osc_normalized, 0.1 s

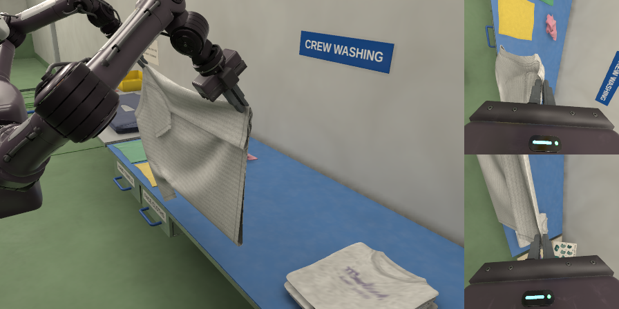R 545 -318 1378, 62 -1 -78, 78 -1 62, 5. L 556 292 1378, 62 0 -78, 78 -1 62, 4. Base. Camera 30 -1035 1629, 52 76 -39, 83 -56 2

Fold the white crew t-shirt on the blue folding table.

[0.000, 0.002, 0.000, 0.000, 0.000, 0.000, 0.87, -0.002, 0.003, 0.000, 0.000, 0.000, 0.000, 0.90, -0.019, 0.000, 0.000]
